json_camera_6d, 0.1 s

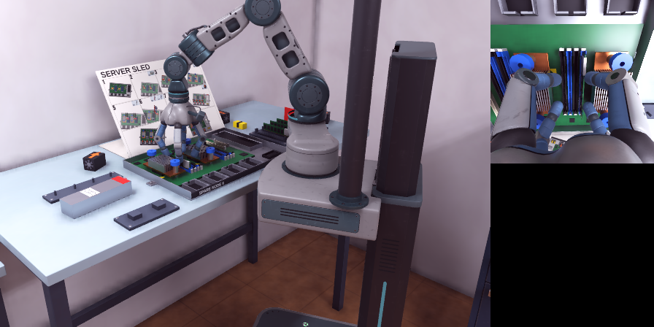R -194 -35 1446, -1 93 38, -100 0 -2, 62, tips 0 -38 157, 41 0 159, 0 43 159, -38 0 157. Base. Camera 584, 0 -92 -39
{"arm": {"position": [-0.194, -0.035, 1.446], "rotation": [0.013, 0.376, -0.926, -1.000, -0.005, -0.016], "gripper": 0.062, "thumb": [0.000, -0.038, 0.157], "index": [0.041, 0.000, 0.159], "middle": [0.000, 0.043, 0.159], "ring": [-0.038, 0.000, 0.157]}, "base": [0.000, 0.000, 0.000]}

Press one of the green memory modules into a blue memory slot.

{"arm": {"position": [-0.197, -0.040, 1.439], "rotation": [0.022, 0.385, -0.923, -1.000, 0.005, -0.022], "gripper": 0.069, "thumb": [0.000, -0.038, 0.157], "index": [0.056, 0.000, 0.161], "middle": [0.000, 0.050, 0.161], "ring": [-0.038, 0.000, 0.158]}, "base": [0.000, 0.000, 0.000]}
